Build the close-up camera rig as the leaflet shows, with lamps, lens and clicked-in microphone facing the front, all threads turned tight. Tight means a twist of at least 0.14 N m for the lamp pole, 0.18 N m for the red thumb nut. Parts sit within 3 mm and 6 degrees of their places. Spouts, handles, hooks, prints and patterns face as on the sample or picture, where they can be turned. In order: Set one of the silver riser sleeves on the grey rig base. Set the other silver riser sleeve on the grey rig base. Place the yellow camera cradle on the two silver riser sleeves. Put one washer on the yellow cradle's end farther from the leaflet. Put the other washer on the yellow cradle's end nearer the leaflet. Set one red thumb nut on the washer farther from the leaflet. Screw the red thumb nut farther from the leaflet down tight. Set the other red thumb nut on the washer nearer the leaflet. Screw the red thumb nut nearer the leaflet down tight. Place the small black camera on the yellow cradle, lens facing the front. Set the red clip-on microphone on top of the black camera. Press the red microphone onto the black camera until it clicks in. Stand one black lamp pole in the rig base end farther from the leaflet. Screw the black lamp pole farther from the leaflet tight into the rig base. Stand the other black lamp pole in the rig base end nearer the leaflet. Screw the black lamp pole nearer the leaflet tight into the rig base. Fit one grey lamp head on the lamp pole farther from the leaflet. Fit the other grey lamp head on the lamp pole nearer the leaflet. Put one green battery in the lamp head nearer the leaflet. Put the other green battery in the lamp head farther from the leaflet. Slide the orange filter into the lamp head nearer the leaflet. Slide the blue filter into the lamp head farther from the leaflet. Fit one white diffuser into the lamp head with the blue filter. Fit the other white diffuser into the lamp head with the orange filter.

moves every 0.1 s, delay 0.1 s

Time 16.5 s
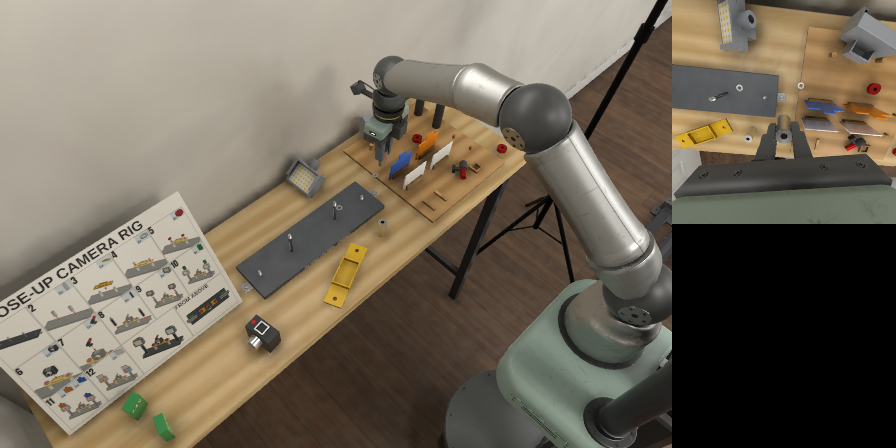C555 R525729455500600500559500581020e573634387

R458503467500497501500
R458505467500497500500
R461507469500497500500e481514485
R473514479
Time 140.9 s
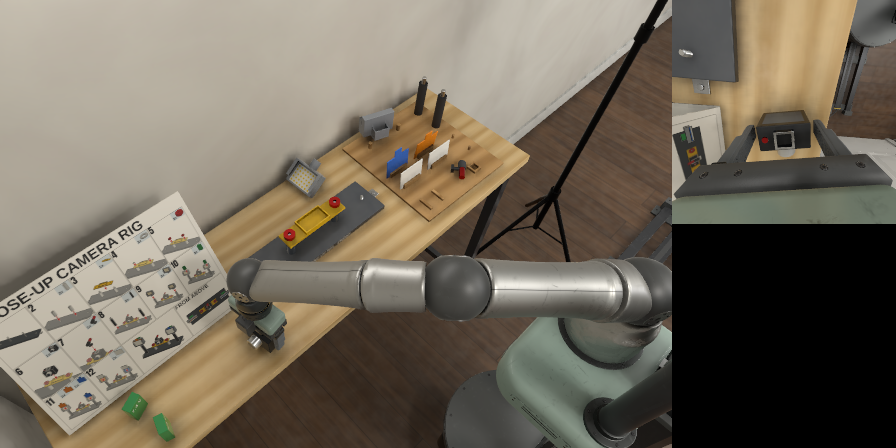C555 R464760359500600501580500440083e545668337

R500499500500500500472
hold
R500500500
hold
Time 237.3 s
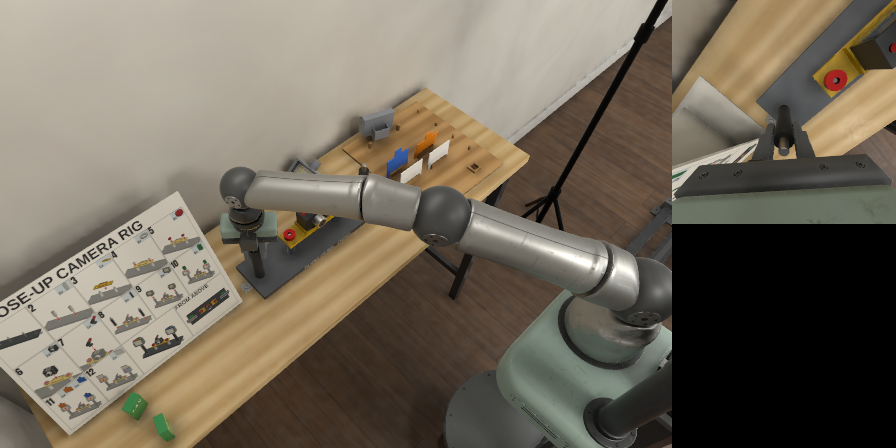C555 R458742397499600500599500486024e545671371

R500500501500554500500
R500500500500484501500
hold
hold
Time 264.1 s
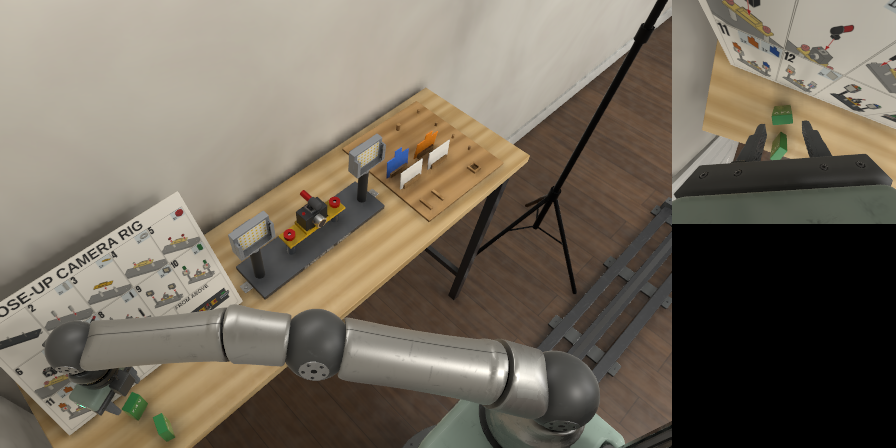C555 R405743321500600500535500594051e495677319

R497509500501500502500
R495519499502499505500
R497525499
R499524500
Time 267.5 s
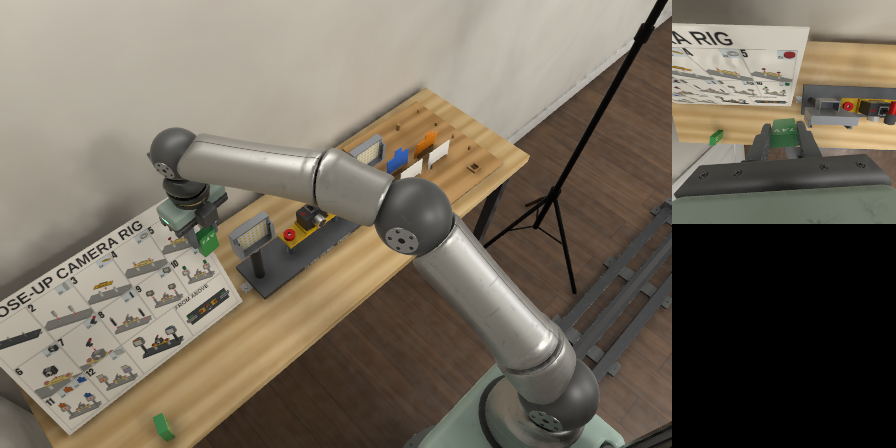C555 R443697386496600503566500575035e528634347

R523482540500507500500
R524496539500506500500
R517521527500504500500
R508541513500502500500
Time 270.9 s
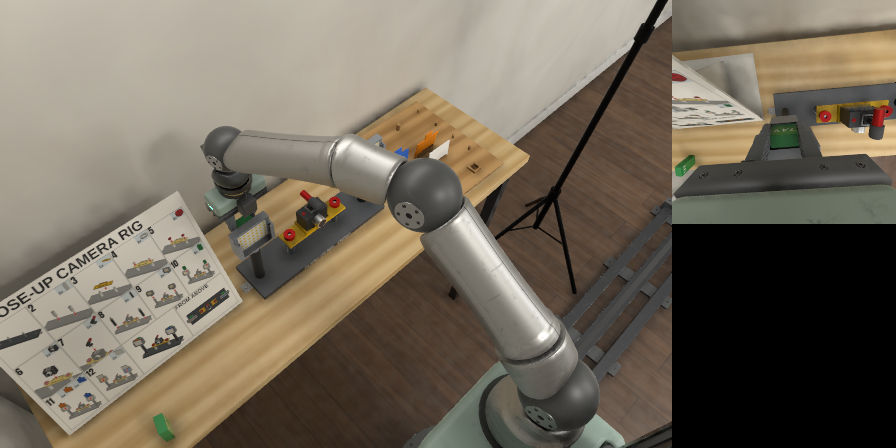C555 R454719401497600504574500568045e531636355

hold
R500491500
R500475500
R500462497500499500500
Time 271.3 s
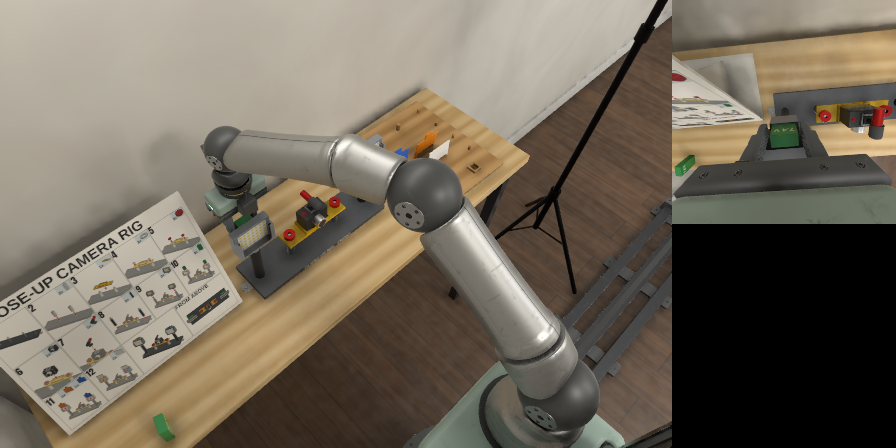C555 R454716401497600504574500568045e532635355

R498455492500497500500
R493463481500492499500
R487481467500486499500
R484502458500483499500
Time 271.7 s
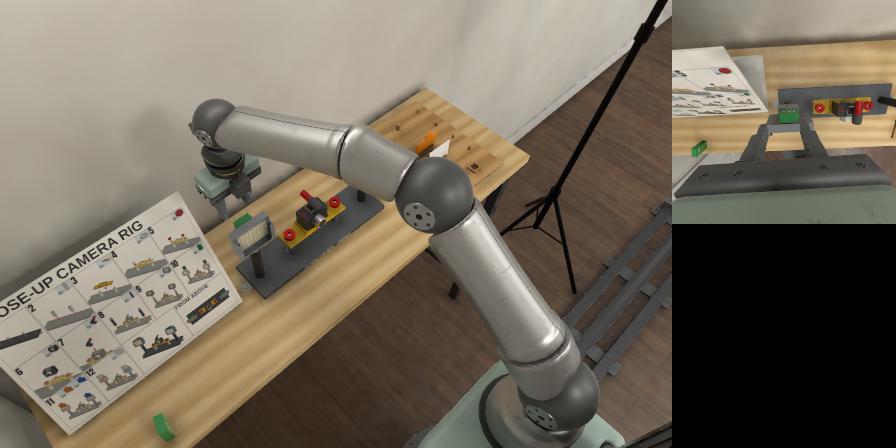C555 R452700395497600504567499574045e533631350

R484515456500482499500
R484522457500481499500
R484524457500482499500
R484525457500482499500
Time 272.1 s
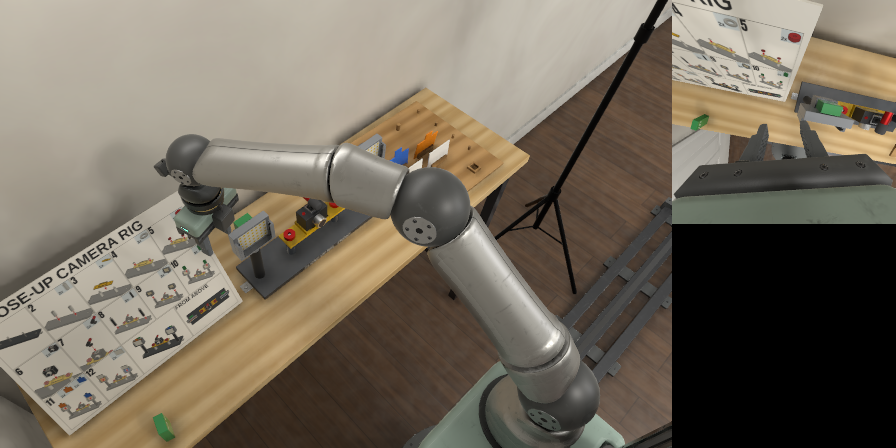C555 R444707376497600503544498590045e530631344

R484524457499482499500
R484524458499482499503
R484524457500482499500
R484523456500482499500
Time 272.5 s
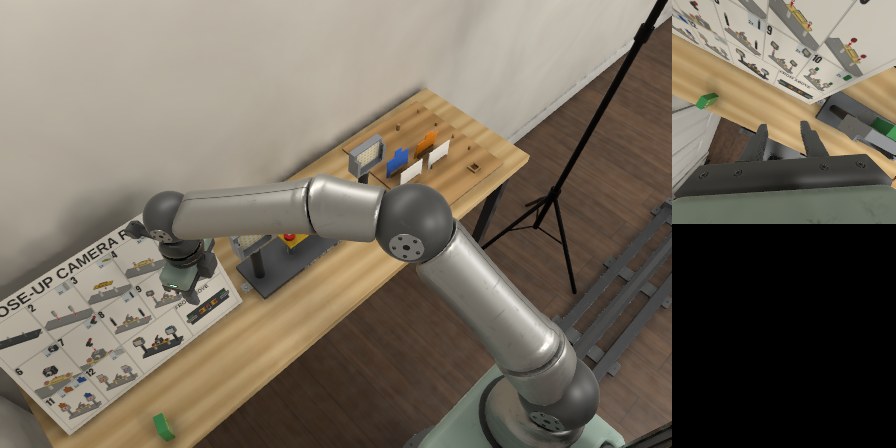C555 R437717357498600502517498599048e523635340

R484524457500483499500
R484524458499483500500
R484524458499482500500
R484523457500482499500
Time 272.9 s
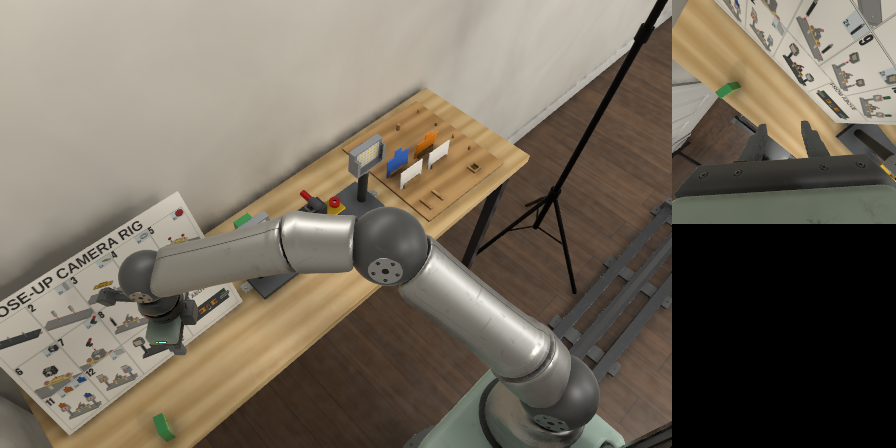C555 R430728338499600501490499599048e515641335

R484524457500482499500
R484524457499482500503
R484523459499483500500
R487521465499486500500
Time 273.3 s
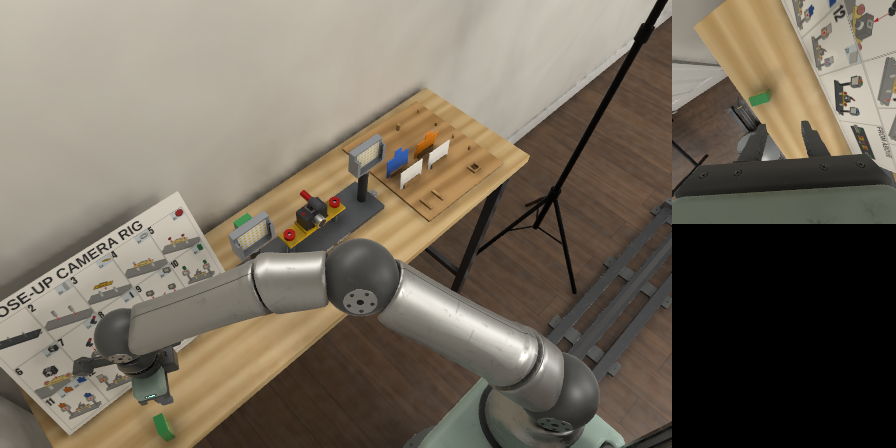C555 R423739318500600500462500593051e507651327

R492519477500490500500
R496512488500495500500
R498505495
hold
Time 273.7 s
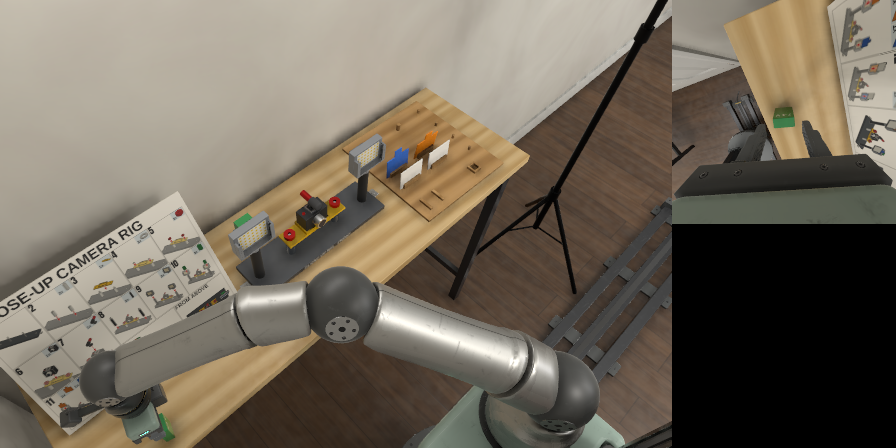C555 R420746309500600500451500587051e503656324

hold
hold
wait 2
R501500501
hold
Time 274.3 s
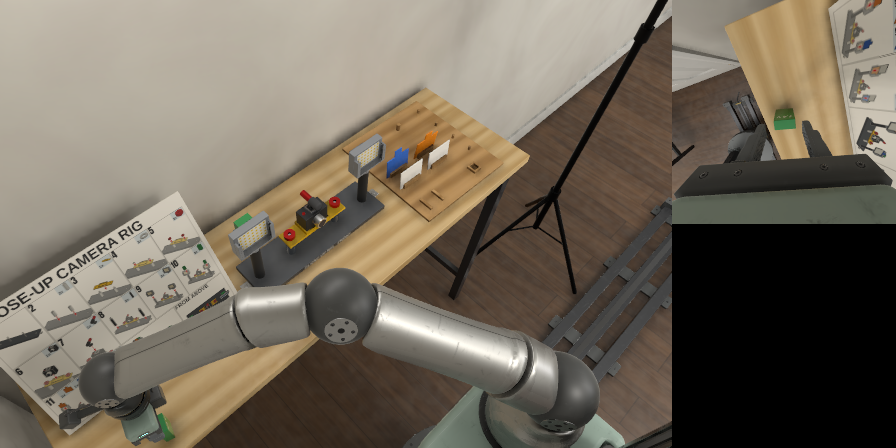C555 R420746309500600500451500587051e503656324

hold
hold
R499513500500499500500
R499525501
R499527501
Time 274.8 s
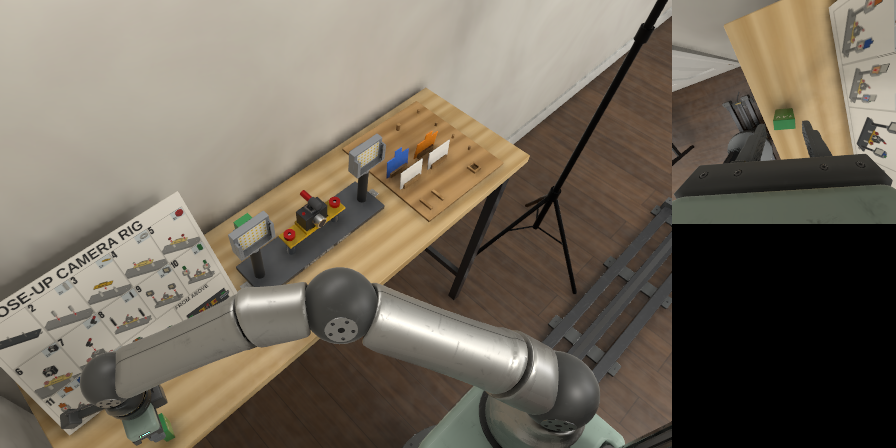C555 R420749310500600500450500587051e502659324

R500520500
R500512500
R500505500
hold
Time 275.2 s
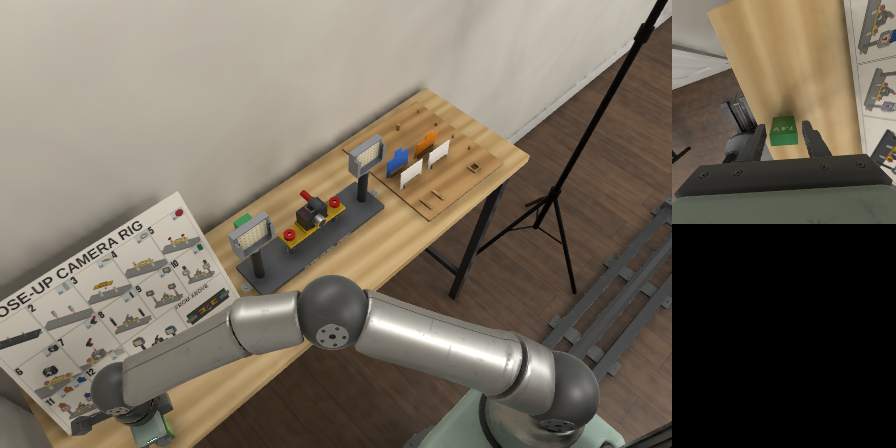C555 R420757310500600500450500587051e501661324

hold
R500500500500500501473
hold
R500500500500500500500
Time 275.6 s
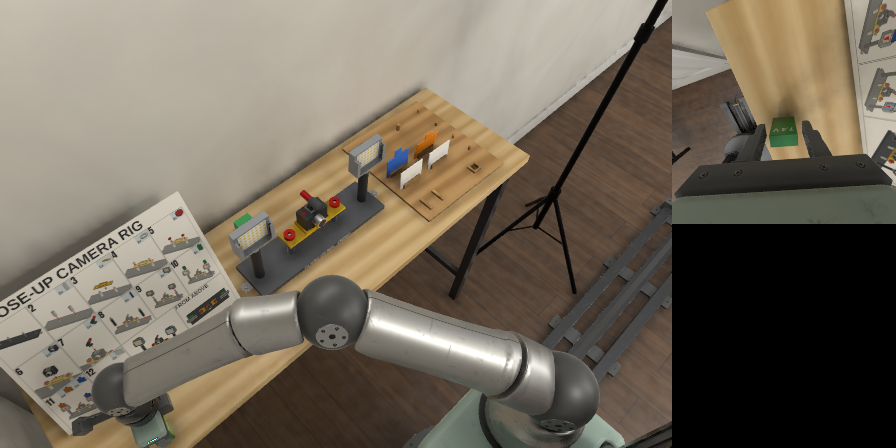C555 R420757310499600500450500587035e501661325

hold
hold
hold
R501483501
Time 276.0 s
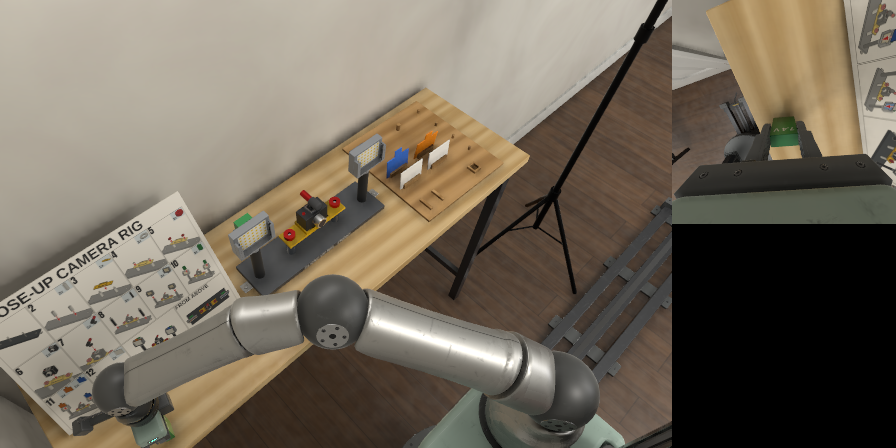C555 R420757310500600500450500587035e501661324

R503467504500501500500
R509459513500503500500
R514461524500506500500
R521468534500509499500
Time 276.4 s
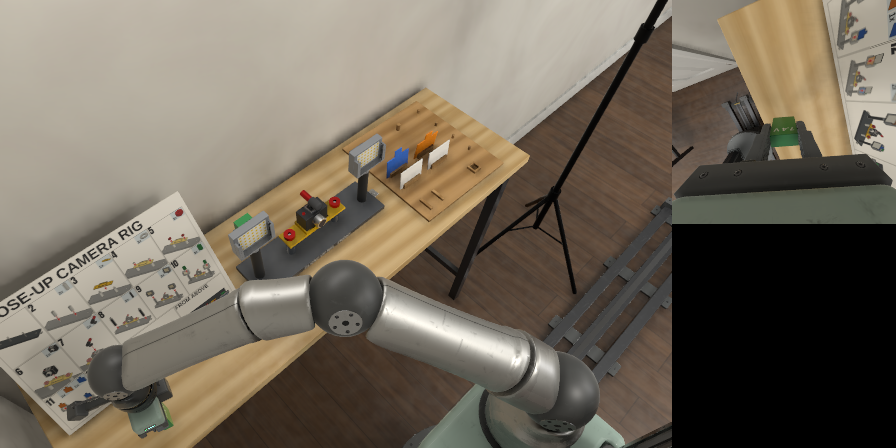C555 R423741315499600500455499589035e507650328

R526478539500510499500e524474523
R527483542500511500500
R527483543500511500500
R527483542500511500500
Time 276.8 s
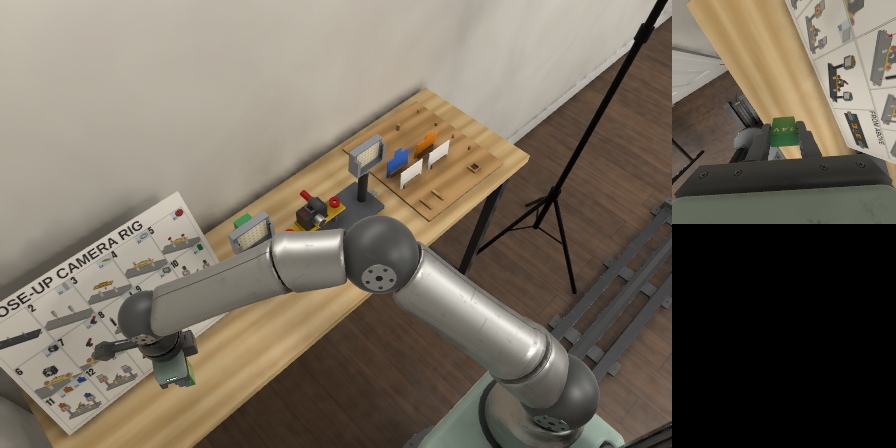C555 R435732334499600500470500595035e519638337

R526484542500511499500
R527484542500511499500
R527483542500511500500
R527483542500511500500
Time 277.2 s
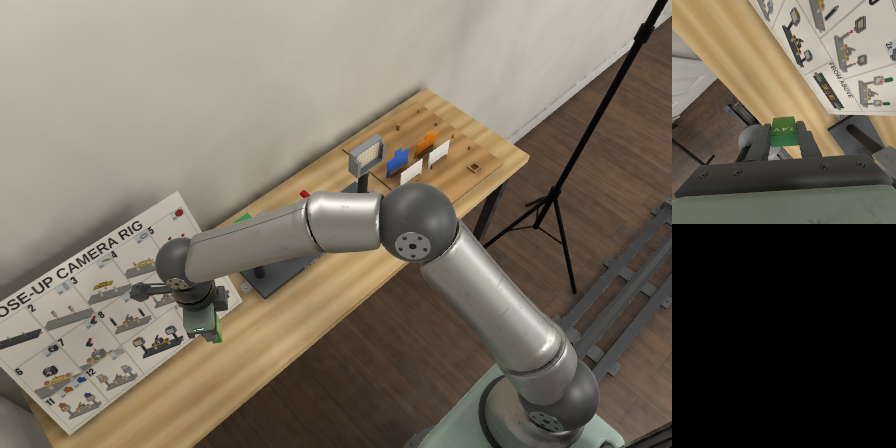C555 R447725352500600500487500599035e530630342

R527484542500511500500
R527484542500511500500
R527483543500511500500
R527484542500511499500
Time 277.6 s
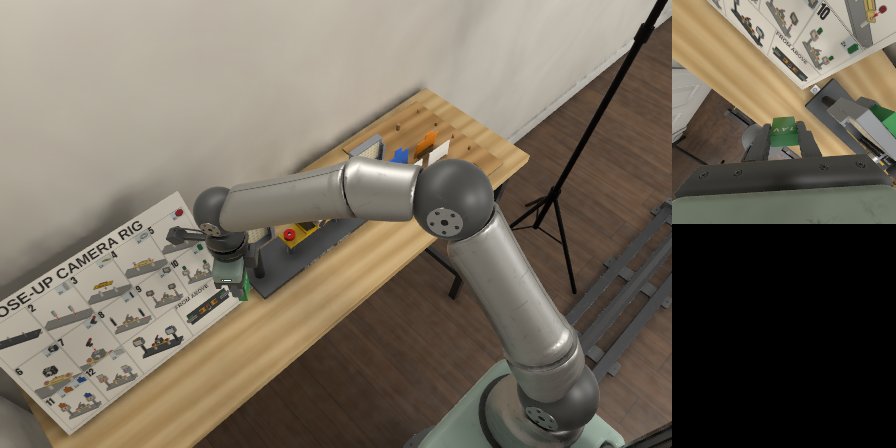C555 R459718371499600500504500600035e540625346

R526484542500511499500
R526483542500511500500
R527483543500511500500
R527484543500511500500
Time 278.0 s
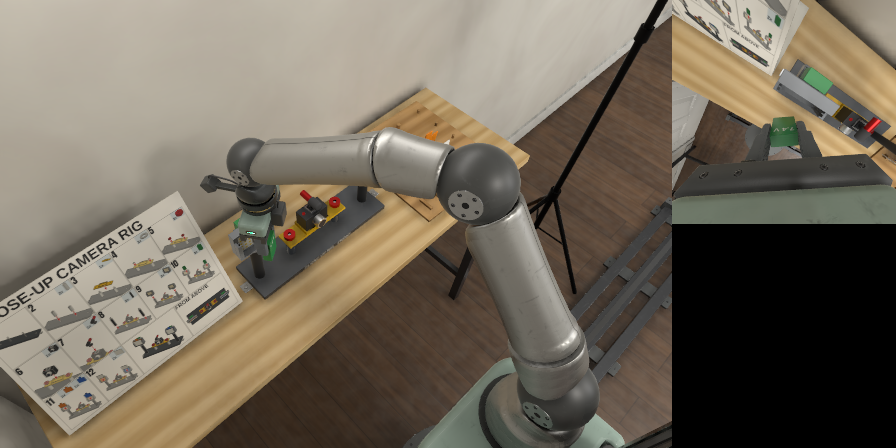C555 R471710390500600500521500598035e547622350

R527484542500511500500
R527483542500511500500
R527483542501511500500
R527484542500511499500
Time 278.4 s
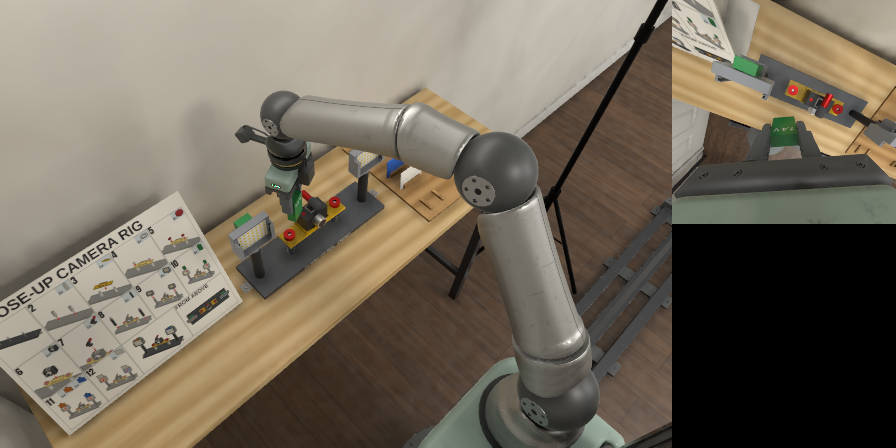C555 R483703409499600500537500593035e552622354

R527484542500511499500
R526484543500510500500
R527484543500511500500
R527484542501511500500
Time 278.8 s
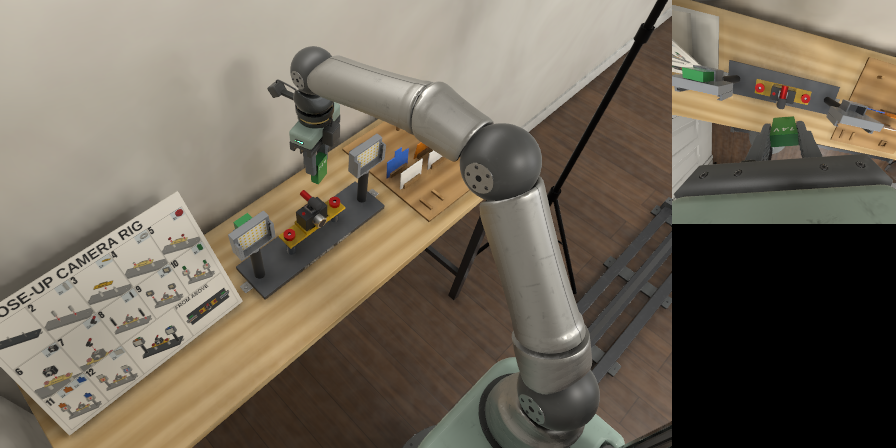C555 R495696428500600500553500585035e555625361

R527485542501511500500
R527485542500511500500
R527488543500511500500
R525502540500510500500
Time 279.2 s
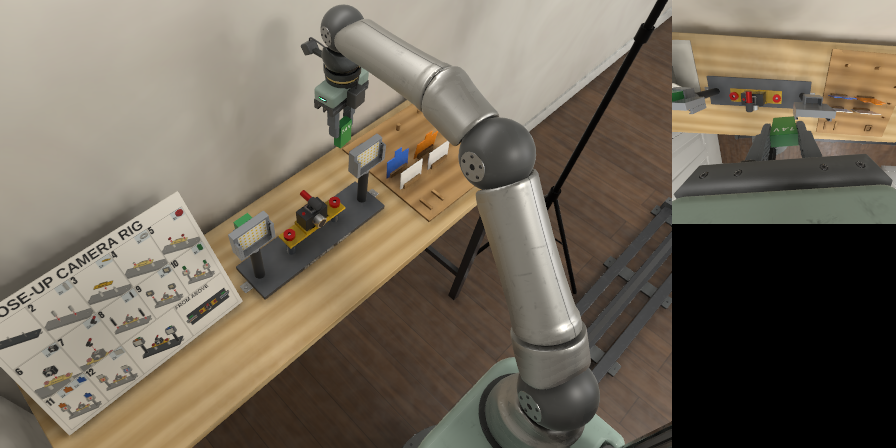C555 R508689447500600500566500575035e556632371

R522518535500509500500
R515534523500506500500
R507543511501503500500
R502538503
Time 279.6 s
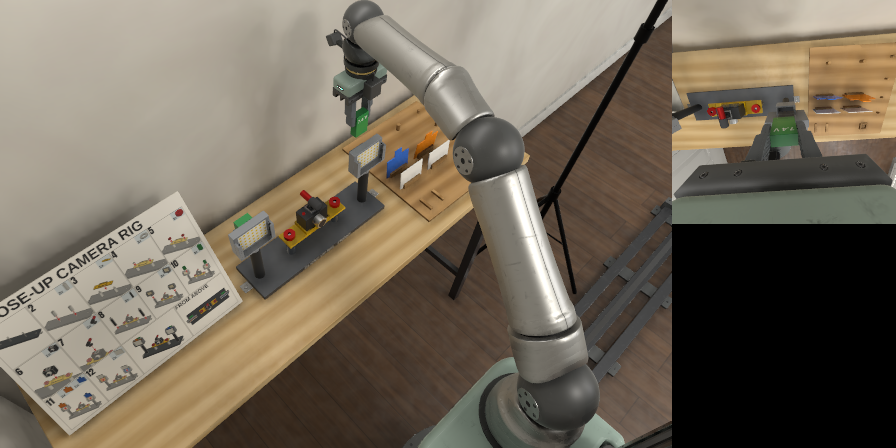C555 R514703458500600500573500568035e557639378

R500527501
R500514500
hold
hold
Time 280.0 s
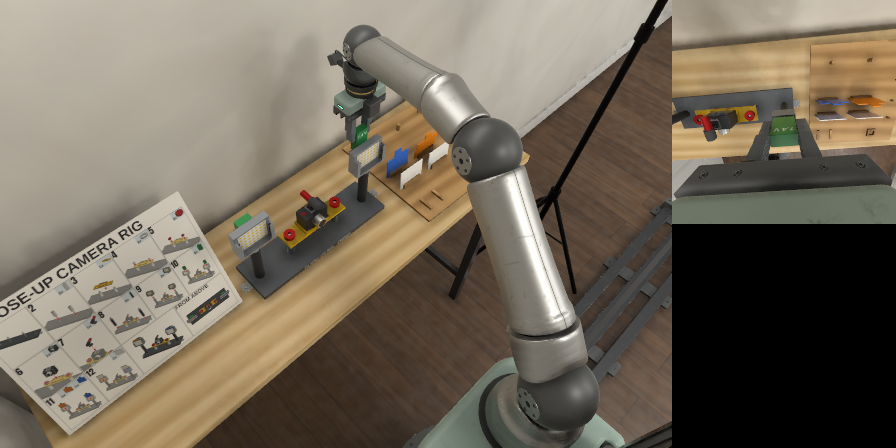C555 R515710458500600500573500568035e557640379

hold
R500500499
R501501498
R502502498
R502504498
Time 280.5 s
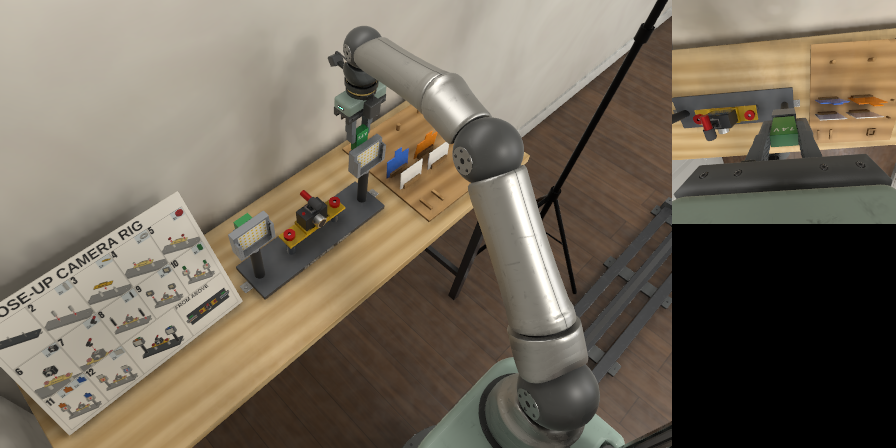C555 R515711457500600500573500568035e558639378

R501505499
R500505500
R500505500
R500505500
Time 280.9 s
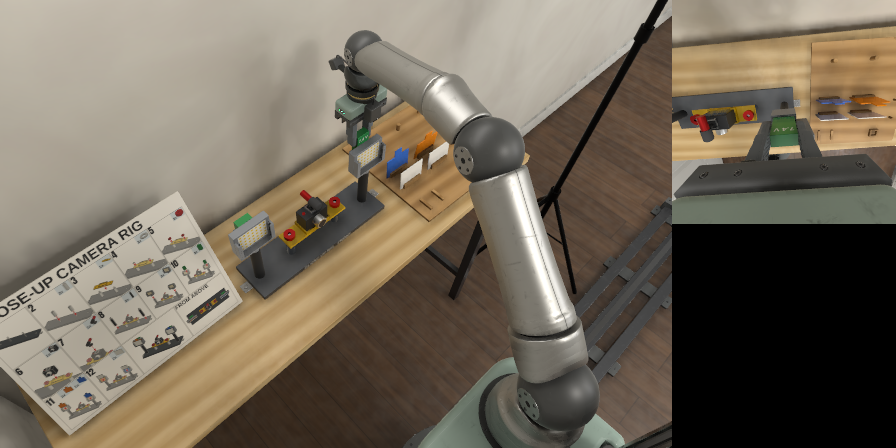C555 R515713457500600500573500568035e558639378

R500505500
R500505500
R500505500
R500505500
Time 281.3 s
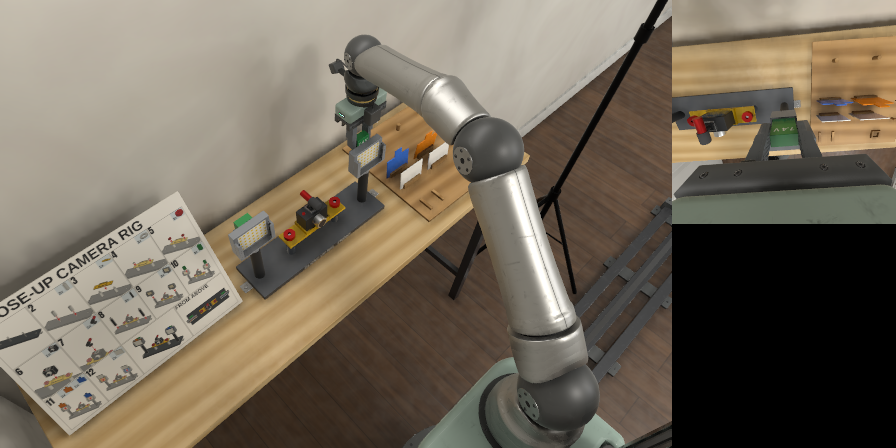C555 R515715457500600500573500568035e557640379

R500505500
R500505500
R500505500e503502503
R500505500
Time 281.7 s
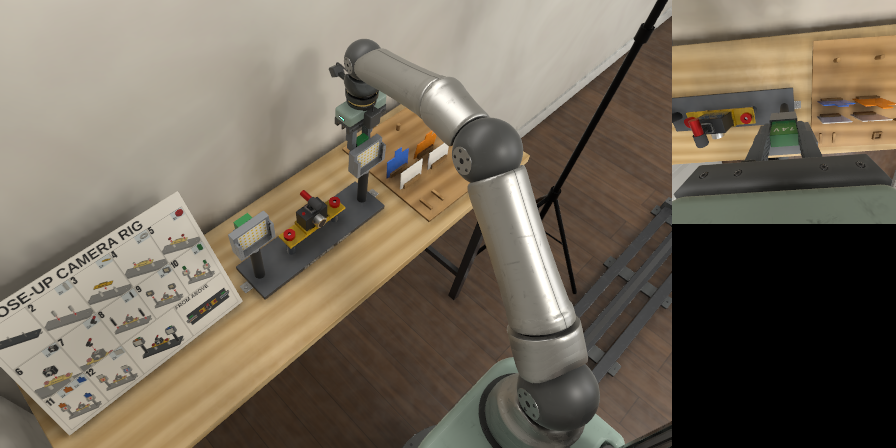C555 R515718457500600500573500568035e558640379

R500504500
R500502500
R500501500
hold
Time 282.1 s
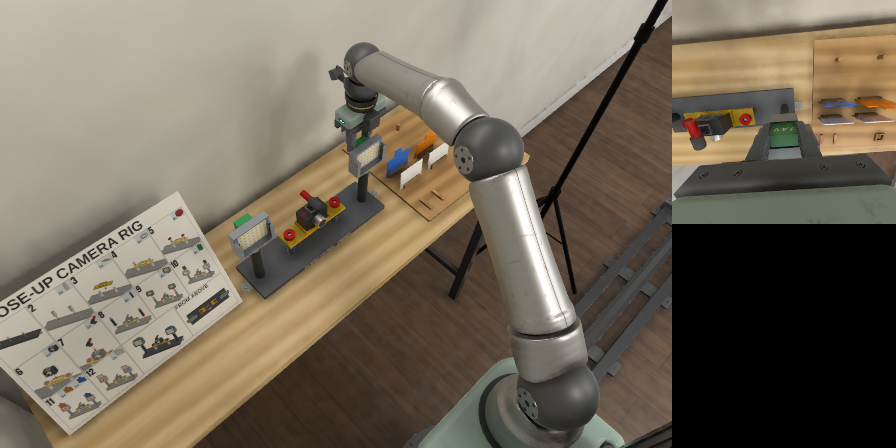C555 R515719457500600500573500568035e558641380

hold
R500500500499500500510
hold
hold
hold
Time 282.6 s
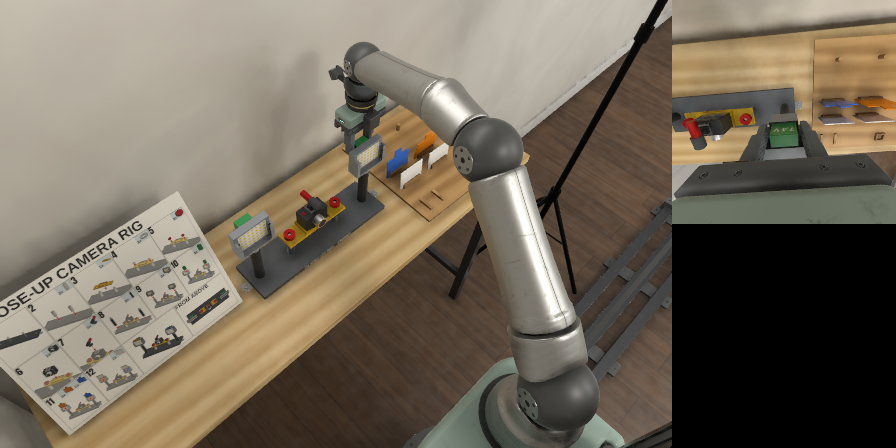C555 R515719457500600500573500568045e558641380

R500492500
R500476500
R502462501
R506455504
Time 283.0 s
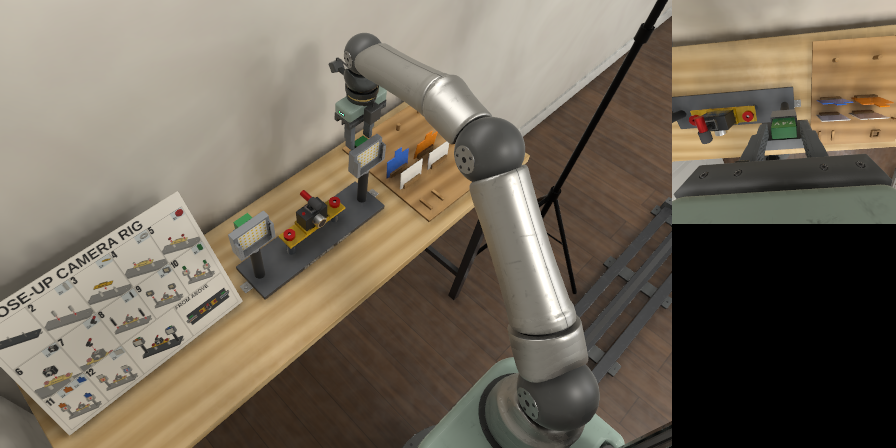C555 R515709457500600500573500568045e559639379

R515466512501501500500
R527488521501501501500
R534509526501500501500
R535522527501500501500
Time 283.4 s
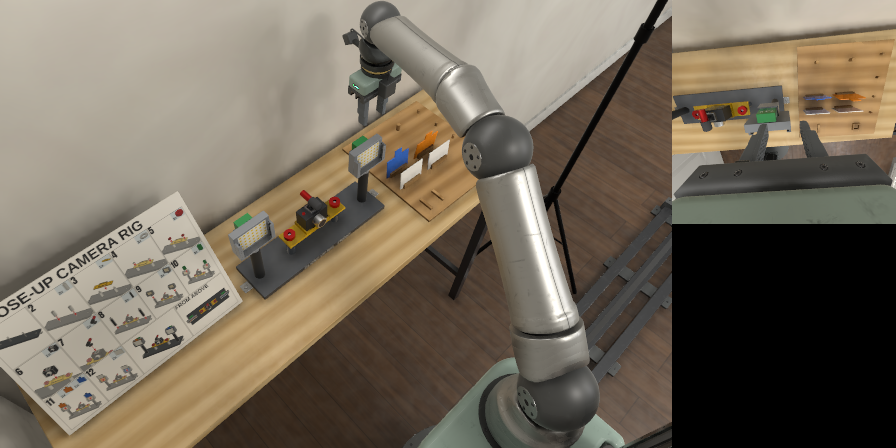C555 R526703465499600501574500568045e563641382

R533527526
R533530525501501501500
R532530526
R533529525502500501500
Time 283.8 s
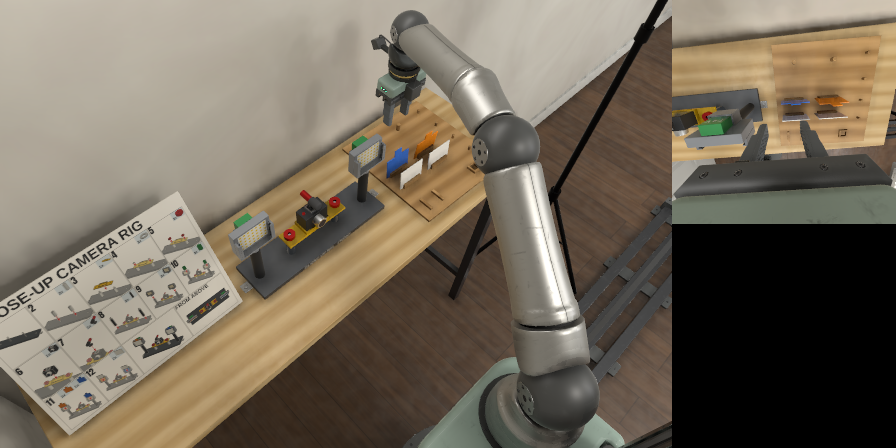C555 R541715477498600502574500567045e569649389

R533530526502500501497
R533529525
R532529525501501501500
R532529525
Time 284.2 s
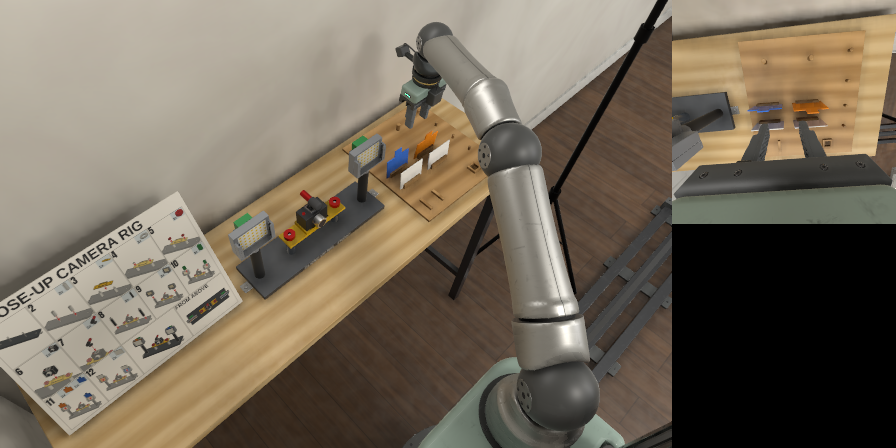C555 R555728488496600504575500567042e575662397

R527526521501500501500
R517522514
R508513507501500500500
R503506502501500500497
